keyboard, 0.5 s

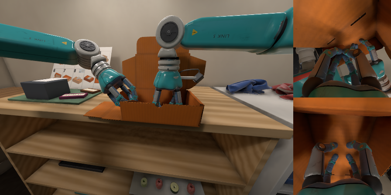R 63 147 294, 0 100 0, -78 0 -63, 34, tips 0 -23 124, 23 0 123, 0 24 123, -23 0 123. L -46 121 283, 67 68 -29, 22 19 96, 4, tips 0 9 123, 9 0 124, 0 -8 123, -9 0 123. Base. Camera 162, 0 33 94, 100 0 0

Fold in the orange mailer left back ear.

R> z5 middle 0 -1 0 L> a50 f1 w19 i14 q6 l3 x1 thumb 0 -1 0 middle 0 1 0
